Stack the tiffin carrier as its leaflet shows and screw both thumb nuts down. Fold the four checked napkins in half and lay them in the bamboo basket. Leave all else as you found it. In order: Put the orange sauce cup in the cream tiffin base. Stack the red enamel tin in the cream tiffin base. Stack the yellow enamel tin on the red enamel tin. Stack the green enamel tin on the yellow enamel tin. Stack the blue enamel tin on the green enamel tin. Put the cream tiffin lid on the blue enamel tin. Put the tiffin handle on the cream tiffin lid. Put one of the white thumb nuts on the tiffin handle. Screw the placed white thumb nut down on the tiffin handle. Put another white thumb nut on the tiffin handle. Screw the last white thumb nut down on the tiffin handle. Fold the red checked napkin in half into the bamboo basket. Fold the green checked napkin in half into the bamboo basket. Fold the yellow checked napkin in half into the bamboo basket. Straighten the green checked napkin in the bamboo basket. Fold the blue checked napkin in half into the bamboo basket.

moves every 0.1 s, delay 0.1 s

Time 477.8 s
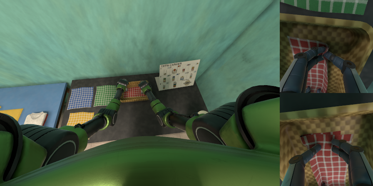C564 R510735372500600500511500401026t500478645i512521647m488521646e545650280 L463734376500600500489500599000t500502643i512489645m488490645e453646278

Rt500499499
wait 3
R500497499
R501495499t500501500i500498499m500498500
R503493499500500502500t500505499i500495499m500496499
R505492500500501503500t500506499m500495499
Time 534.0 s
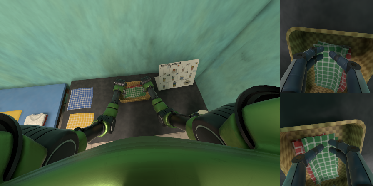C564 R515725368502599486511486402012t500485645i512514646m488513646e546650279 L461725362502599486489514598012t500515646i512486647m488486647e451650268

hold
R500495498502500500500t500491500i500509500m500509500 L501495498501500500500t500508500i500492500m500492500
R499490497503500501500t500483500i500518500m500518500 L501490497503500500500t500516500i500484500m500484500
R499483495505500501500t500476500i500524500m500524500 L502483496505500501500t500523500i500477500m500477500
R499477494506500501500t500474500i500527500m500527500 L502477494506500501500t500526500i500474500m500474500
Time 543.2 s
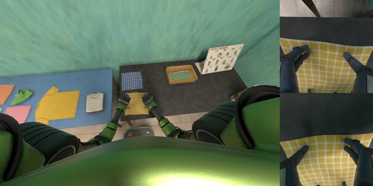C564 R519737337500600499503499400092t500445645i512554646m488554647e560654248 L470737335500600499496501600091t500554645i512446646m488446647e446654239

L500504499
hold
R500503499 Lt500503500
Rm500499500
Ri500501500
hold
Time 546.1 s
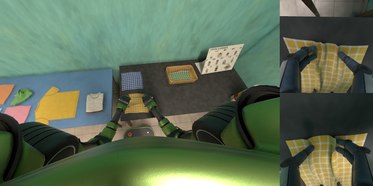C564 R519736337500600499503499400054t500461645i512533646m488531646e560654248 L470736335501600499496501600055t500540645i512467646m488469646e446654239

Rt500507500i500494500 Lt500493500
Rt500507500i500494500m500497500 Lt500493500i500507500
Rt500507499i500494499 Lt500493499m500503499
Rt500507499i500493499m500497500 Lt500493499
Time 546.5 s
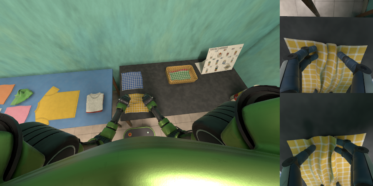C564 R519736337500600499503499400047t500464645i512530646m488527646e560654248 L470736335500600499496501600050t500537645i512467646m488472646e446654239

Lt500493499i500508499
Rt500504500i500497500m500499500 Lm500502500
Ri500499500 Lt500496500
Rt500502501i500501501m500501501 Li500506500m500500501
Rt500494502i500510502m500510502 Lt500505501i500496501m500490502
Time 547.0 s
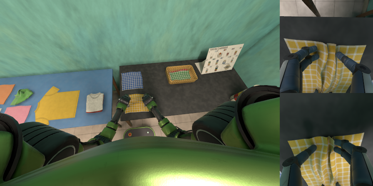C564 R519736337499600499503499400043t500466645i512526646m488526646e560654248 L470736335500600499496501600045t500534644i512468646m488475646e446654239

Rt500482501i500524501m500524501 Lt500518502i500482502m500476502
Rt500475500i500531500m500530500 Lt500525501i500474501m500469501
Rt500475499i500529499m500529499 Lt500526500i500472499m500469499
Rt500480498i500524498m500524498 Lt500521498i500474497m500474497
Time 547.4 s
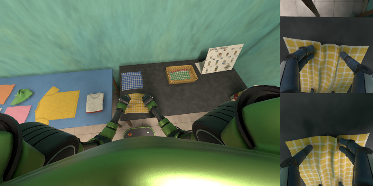C564 R519736337500600499503499400087t500446646i512549647m488548647e559654248 L470736335501600499496501600084t500555646i512454648m488453648e446654240

R501504497t500487498i500519497m500520497 Lt500507499i500478497m500478497
Rt500489498i500505499m500507498 L499505496t500505499i500488498m500483497
Ri500496500m500497500 Li500502500m500485497
Ri500493501m500493501 Lt500499501i500505502m500499500
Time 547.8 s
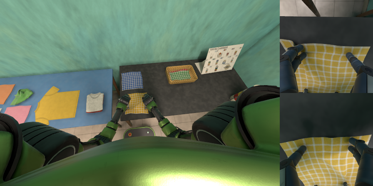C564 R519737336500600499503499400111t500436645i512564645m488564645e560654248 L470737335501600499496501600111t500562645i512435645m488433645e446655240

Rt500501501i500496502m500496502 Lt500493501i500508502m500512502
Rt500509502i500493502m500494502 Lt500491502i500508502m500516503
Rt500512502i500492502m500492502
R500502500 Lm500509501
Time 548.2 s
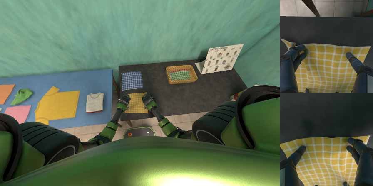C564 R519737337500600499503499400105t500439645i512560647m488560647e560654248 L470736335501600499496501600102t500560645i512440647m488441647e446654239

Lt500493501
hold
R500500498m500496500 L499502497t500494501i500504501
R501496499t500505501i500496500 L499498497t500495501m500504501
R501493499t500503500m500498500 L500494497t500497500i500502500m500503500
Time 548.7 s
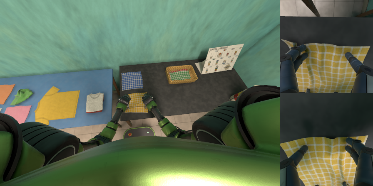C564 R519736336500600499503499400096t500443646i512557647m488556647e560654248 L470736335501600499496501600098t500558646i512441647m488445647e446655239

R500489499 L500491498m500501500
R500490499t500495499i500503499m500503499 L500490499
R500492499 L500492499t500504500m500495500
R500496499i500503500 L500495499i500499500
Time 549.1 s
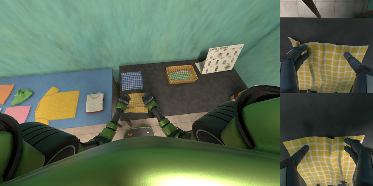C564 R519733336500600498503498400096t500443646i512556647m488556647e560654246 L470734334501600498496502600094t500556646i512443647m488447647e446654238

R500498499 Lt500503500
Rm500501500
hold
R500498499 L500498499
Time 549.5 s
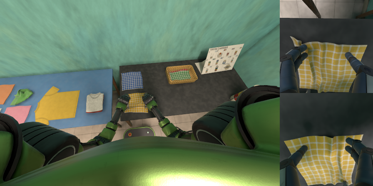C564 R519733336500600498503498400100t500441645i512558647m488558646e560654246 L470733334500600498496502600100t500559646i512442647m488443647e446654238

R500495499 L500496499
R500492499 L500492498
R500488499 L500488498
R500486497501500500500 L501485497501500500500
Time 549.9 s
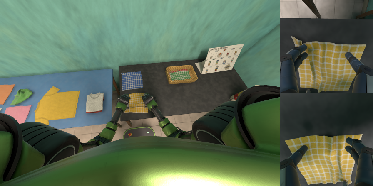C564 R519731336500600498503498400100t500441645i512558647m488558646e561654246 L470732334500600498496502600100t500559646i512442647m488443647e446654237

R500486493503500500500 L503486494503500500500
R499489491504500500500 L503489492504500500500
R499493492
hold
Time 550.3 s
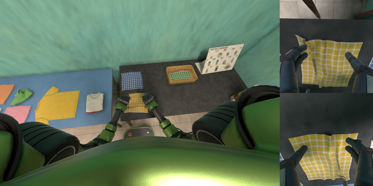C564 R519727334500600501503501400100t500441645i512558647m488558646e563654243 L471727332500600501496499600100t500559646i512442647m488443647e444654233

hold
hold
hold
hold
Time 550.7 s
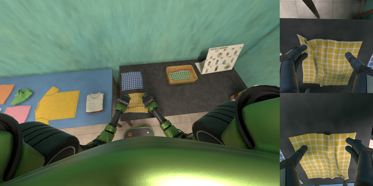C564 R519727334500600502503502400100t500441645i512558647m488558646e563654242 L471727332500600502496498600100t500559646i512442647m488443647e444654233

R500499493503500500500t500508500i500493500m500492500 L503499493503500500500t500493500i500506500m500506500
R499498486506500500500t500513500i500489500m500487500 L505498488506500501500t500489500i500511500m500511500
R499498480509500500500t500513500i500489500m500487500 L507498484509500501500t500489500i500511500m500511500
R498498479510500500500t500513500i500489500m500487500 L508498483510500501500t500489500i500511500m500511500
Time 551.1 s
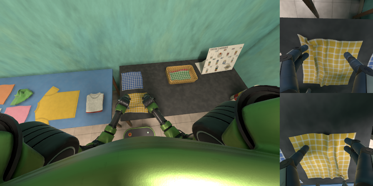C564 R519726331500600506503506400083t500450645i512550647m488549646e566653239 L472727330500600506496494600085t500551646i512449647m488450647e442654229

R498499479510500501500t500513500i500488500m500487500 L508498482510500500500t500489500i500511500m500511500
R498499479509500501500t500505500i500488500m500495500 L508498482509500500500t500489500i500511500m500511500
R498500479509500500500t500505500i500495500m500495500 L508499483509500500500t500498500i500501500m500501500
R498500480509500500500t500503500i500495500m500496500 L508500484509501500500t500494499i500504499m500504499
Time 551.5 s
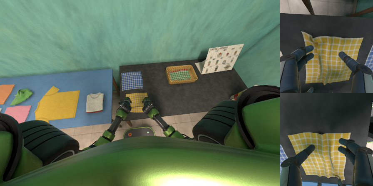C564 R518726326499599517503517401059t500462645i512537647m488538646e573651234 L474726325499599516496484599060t500539646i512462647m488462647e437652223

R498505483508500500500t500504500i500499500m500497500 L507505486508501500500t500499500i500501500m500501500
R499509487506499500500t500502500i500498500m500498500 L505509489506501500500t500495499i500504499m500504499
R500514492t500503500i500497500m500498500 L503514492504500500500t500498500i500503500m500503500
R500516495t500500501i500499500m500499500 L501516496t500497500i500502500m500502500
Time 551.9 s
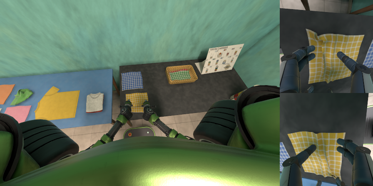C564 R518728321500597525503525403053t500465645i512535647m488535646e578650234 L476728321499597525497475597055t500536645i512464646m488464646e434651221

R500515498t500499500i500499500 L500515498t500494500i500504500m500504500
R500512499t500499500 L500512500t500501500i500501500m500501500
Lt500502500
R500503499
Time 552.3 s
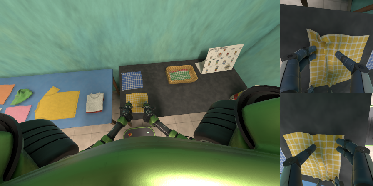C564 R518732320499597526504526403052t500465646i512534647m488534646e577650234 L477733321499597526497474597049t500533645i512466646m488467646e434652222

L500501499
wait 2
R500500500
hold
R500501500 L500501499
R500503499 L500502499
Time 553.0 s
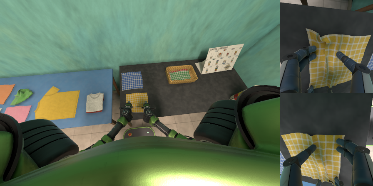C564 R518733320499597526504526403052t500465646i512534647m488534646e577650234 L477733321499597526497474597051t500535645i512466646m488467646e434652222

R500505499 L500503499
R500505499
R500504500 L500501500
R500504500 L500501500
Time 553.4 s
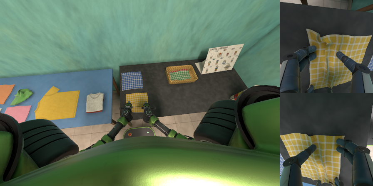C564 R518734320499597525504525403052t500465646i512534646m488533646e577650235 L477734321499597526497474597051t500535645i512466646m488467646e434652222

R500502500i500501500
Rm500501501 L500502500
R500501501m500502501 Lm500499500
Ri500502501
Rm500502501 Li500499501
Rm500502501
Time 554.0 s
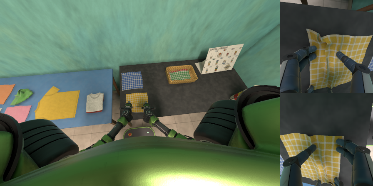C564 R518734320499597525504525403052t500465646i512534647m488533647e577650235 L477734321499597526497474597051t500535645i512466646m488467646e434652223

Ri500502501 Lm500498501
Rm500502501
hold
R500502499 L500502498
R500501498m500503501 L500501496
R500501497 L500501493
R500501495i500503500 L500501490i500497501m500497501
R500501493m500504500 L500501488m500496501
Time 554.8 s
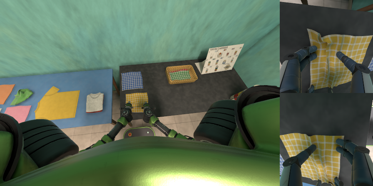C564 R518734319499597525504525403051t500465646i512533647m488532647e577650235 L477734319499597526497474597050t500535645i512468647m488468647e433651221

R501501492 L500501487m500495501
R501501492i500504500m500505500 L500502486i500495500
R501502492i500504501 L500502486m500494500
R501502492m500505501 L500502486
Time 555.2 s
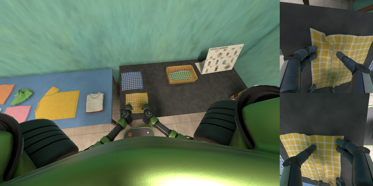C564 R518734317499597526503526403051t500465646i512533646m488533646e579650235 L477734316499597526497474597050t500535645i512468646m488468647e431651220

R501502493i500504501 L500501487i500495501m500493500
R501502493500501500500i500505501 L500502489i500494501
R501502494i500506501m500506501 L500502491m500493501
L500502493i500494501
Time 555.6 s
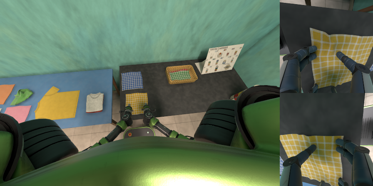C564 R518734316499597526503526403050t500465646i512532646m488532646e580650235 L477734312499597526497474597051t500535645i512468646m488467646e429650219

Ri500507501m500507501
Li500493501
Lm500493501
Ri500508501m500508501
Li500492501
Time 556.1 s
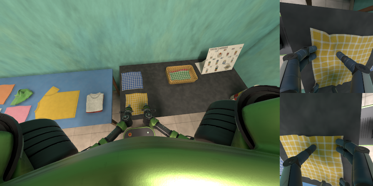C564 R518734315499597526503526403051t500465646i512533646m488533646e580650235 L478734311499597526497474597051t500535645i512467646m488467646e428650219

hold
Ri500509501m500508501
R501500498 L499500498i500492501
R501497498m500509501 L499497498i500491501m500492501
R501493498 L498493498
R501489499 L498489499i500494501m500495501
R500488504499500500500i500501500m500499500 L498488505499500500500i500501500m500501500
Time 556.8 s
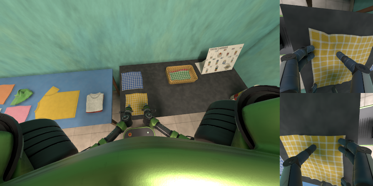C564 R518732315499597526503526403059t500465646i512540647m488541647e581649234 L477732311499597526497474597058t500535645i512459647m488460647e428650218

R500490511496500500500i500495499m500495499 L497490512496500500500i500506499m500505499
R500493518493499500500i500494499m500494499 L495494519493500500500m500506499
R500496523491499500500m500495500 L493496523491499499500
R500499525490499500500i500497500m500497500 L492498525490499499500i500502500
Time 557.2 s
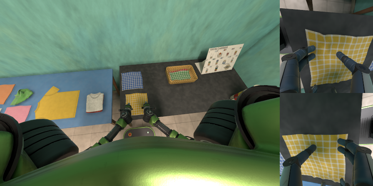C564 R518730320499598519503519402054t500465646i512536647m488536647e576650234 L476730316499598519496481598053t500535645i512465646m488465646e432651219

R500500526490499500500 L492499526490499499500
R500499526491499500500 L492500526490500500500
R499499526491499500500 L491500526490500500500
R500500525491499499500 L492501525490500500500
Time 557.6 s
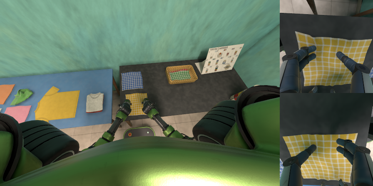C564 R518730328499600508504508400052t500465646i512534647m488534647e568653238 L473730324500600508496492600052t500535645i512466647m488465646e440653226

R500503523490500499500 L492503524491499500500
R500506519492500499500 L494506519493499500500
R500510512 L496510512
R500512505 L498512505498500500500
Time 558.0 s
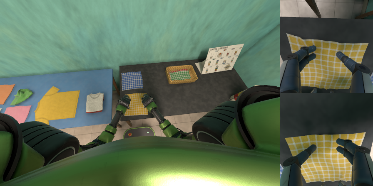C564 R518732334500600499505499400052t500465646i512534647m488534647e561654245 L471732330500600499495501600052t500535645i512466647m488465646e445654234

R500511501 L499512501
R500509499 L500508500
L500505500
hold
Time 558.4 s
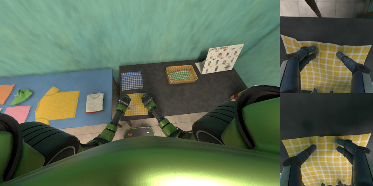C564 R518735335500600498505498400052t500465646i512534647m488534647e560654247 L471735331500600498495502600052t500535645i512466647m488465646e445654236

hold
L500500499
hold
hold
R501501499 L500501499
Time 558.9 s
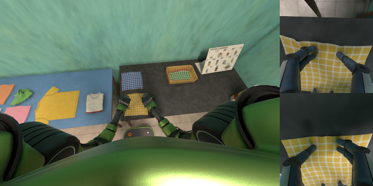C564 R518735335500600498505498400052t500465646i512534647m488534647e560654247 L471736331500600498495502600052t500535645i512466647m488465646e445654236

R501503499 L500503499
R500504499 L500504499
R500505499 L500504499
R500505499 L500505499
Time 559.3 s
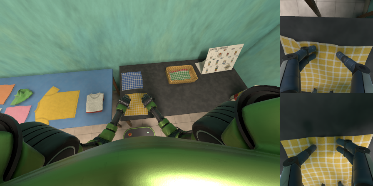C564 R518736335500600499505499400052t500465645i512534647m488534647e560654247 L470736332500600499495501600052t500534645i512465647m488465646e445654237

R500505498 Li500501500
L500504499
R500504499 Lt500501501
hold
hold
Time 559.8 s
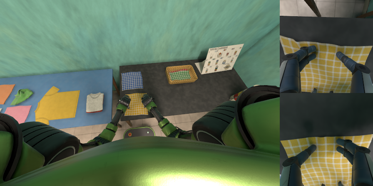C564 R518736335500600499505499400052t500465645i512534646m488534647e560654248 L470736332500600499495501600052t500534645i512465646m488466646e445654237

Rt500508500i500492500m500492500 L500503498t500493500i500509500m500508500
R500503499t500512500i500488500m500488500 Lt500488500i500512500m500512500
Rt500505500m500488500 Li500512500m500512500
Rt500498500i500488500m500488500 L500504498t500502500i500512500m500512500
Rt500500499m500493500 Lt500498499i500505500m500504500
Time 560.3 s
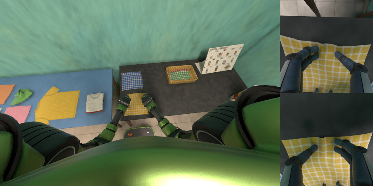C564 R518736335500600499505499400039t500469646i512527647m488524647e560654247 L471736332500600500495500600036t500529646i512475647m488477647e445654236

Rt500505499i500497499m500499499 Lt500494498i500502499
Rt500511498i500496498m500499498 Lt500489498i500503499m500502499
Li500502499
hold
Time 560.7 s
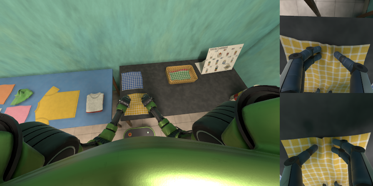C564 R518736335500600499505499400032t500472644i512523646m488519645e560654248 L471736332500600499495501600028t500525644i512479646m488481646e445654237

Ri500497500m500499500 Lt500495499i500503499m500502499
L500504498t500496500
R500503497t500504500
Rt500504500i500498500m500499500 L500503498i500503500m500502500
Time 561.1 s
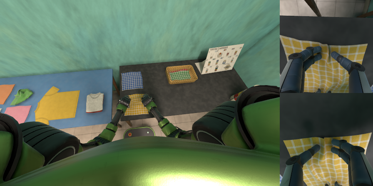C564 R518736335500600499505499400027t500476644i512521645m488518645e560654247 L471736332500600499495501600022t500520644i512480645m488482645e445654237

Ri500498500m500498500
R501504498i500497500 L500504497t500497500i500502500m500502500
Rt500504500 Li500503500
Rm500499500
R500503498 Lm500501500
Rt500504499i500496499m500499500 Lt500496499
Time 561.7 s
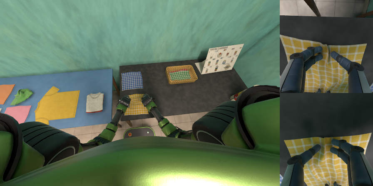C564 R518736335500600499505499400025t500477644i512521646m488516645e560654248 L471736332500600499495501600019t500520644i512482646m488485645e445654237

Rt500505499m500499500 Lm500501500
hold
Ri500498500m500499500 Li500503500
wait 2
Rt500503499i500500501m500501500 Lt500494499i500506499m500503500
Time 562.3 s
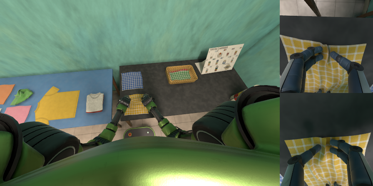C564 R518736335500600499505499400021t500478644i512517645m488515645e560654248 L471736332500600499495501600017t500518644i512482645m488485645e445654237

R501503497t500497501i500506501m500507501 L500503498t500491497i500508498m500505498
Rt500491501i500512501m500514501 Lt500491497i500508498m500506498
Rt500490501i500514501m500515501 L500502499t500493498i500508498
Rt500489501i500514501m500513501 Lm500504500
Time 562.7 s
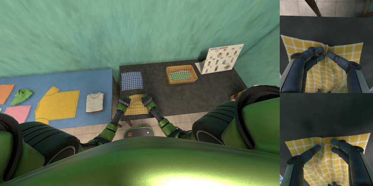C564 R518736335500600499505499400031t500475644i512523645m488524646e560654248 L471737331500600498495502600004t500509641i512486644m488491643e445654237

Rt500489502i500512501m500511501 Li500507499m500503500
Rt500490502i500511501m500509501 Lt500498500m500503500
Rt500490502 L500502500t500497500i500505500
Rt500490502i500507501m500505501 Li500505499m500503499
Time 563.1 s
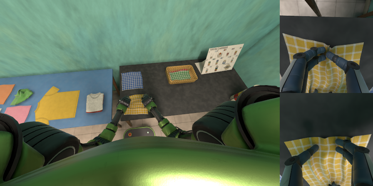C564 R518736335500600499505499400045t500471645i512533646m488533646e560654248 L471737331500600498495502600000t500508641i512490644m488493644e445654237

R500503499t500489502i500504501 L500503500t500496499i500506499m500504499
Rm500502501
Rt500499500i500500501m500499500 Lt500496499m500504499
R500503500t500505499i500496499m500495499 Li500506499
Rt500508499i500494499m500494499 L500503500m500504499
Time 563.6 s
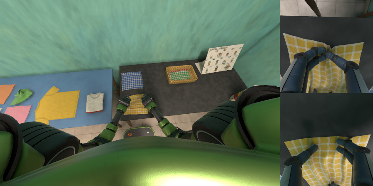C564 R518736335500600499505499400047t500470645i512534647m488533646e560654248 L471737332500600499495501600000t500507642i512490644m488494644e445654237

Rt500507499 Lt500495498i500507498
hold
Lm500504498
Rt500502500
Ri500500501m500500501
